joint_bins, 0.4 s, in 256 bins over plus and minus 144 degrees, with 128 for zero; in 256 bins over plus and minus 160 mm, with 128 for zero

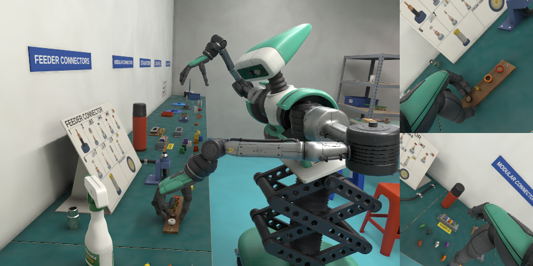R joints 148 81 -73 121 -84 101 -140, 465 -305 988, 0 0 -100, 100 0 0, 96, tips 15 -12 123, 21 106 124, 4 106 125, -13 107 122, -28 104 102. L joints 106 96 -88 120 79 -47 13, 533 369 686, -1 1 -100, -97 26 1, 30, tips 16 -24 125, 24 -68 125, 6 -69 125, -10 -40 66, -21 -39 59. Torso joints 46. Camera 519 1041 1075, -7 -97 -24, -100 6 5

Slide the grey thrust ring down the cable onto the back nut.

128 128 128 128 128 128 128 255 128 128 128 128 128 128 128 128 128 128 128 128 128 128 128 128 128 128 128 128 128 128 53 127 123 128 128 131 128 128 131 128 128 128 128 128 128 128 128
